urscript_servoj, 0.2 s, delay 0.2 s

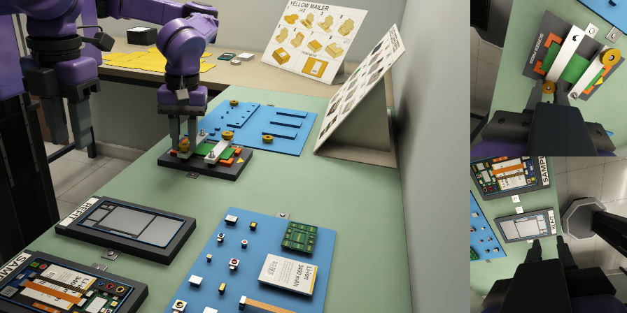R joints 146 71 42 131 74 102 -70, 381 -268 157, 0 0 -100, -100 0 0, 33. L joints 80 15 94 93 -64 -112 -141, 456 -27 55, 1 0 -100, 97 26 1, 25. Torso joints 698. Base. Camera 785 -702 411, -27 85 -46, 95 32 4
servoj([2.5443, 1.2360, 0.7321, 2.2847, 1.2971, 1.7728, -1.2135]) # right
rq_move(165) # right
servoj([1.3905, 0.2621, 1.6371, 1.6217, -1.1156, -1.9495, -2.4620]) # left
rq_move(186) # left
set_torso([0.698])
set_base([0.000, 0.000, 0.0000])

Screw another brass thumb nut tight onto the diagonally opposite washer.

servoj([2.5450, 1.2371, 0.7317, 2.2853, 1.2965, 1.7735, -1.2140]) # right
servoj([1.3673, 0.2591, 1.6620, 1.6170, -1.1135, -1.9790, -2.6763]) # left
rq_move(255) # left
